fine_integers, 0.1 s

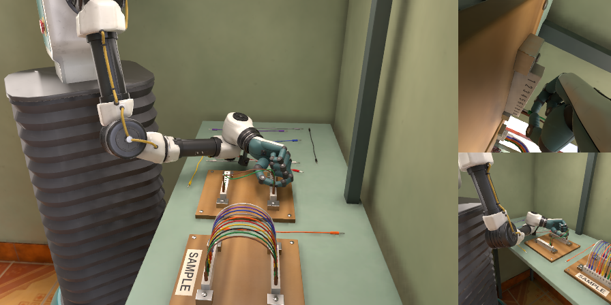R 288 -517 46, -55 -78 -30, 82 -58 0, 0, tips 17 37 106, 19 51 109, 7 45 63, -10 43 56, -22 42 51. Base. Camera -186 -1141 513, 44 78 -44, 87 -49 -1
28785,-51704,4631,19213,10013,-14207,0,1717,3713,10599,1918,5103,10875,654,4459,6281,-980,4320,5593,-2234,4156,5051,0,0,0

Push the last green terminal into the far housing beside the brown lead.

28866,-51660,4242,19394,10162,-13883,0,2006,5899,9200,2512,2794,8647,653,4461,6272,-996,4254,5563,-2208,4158,5040,2,7,3
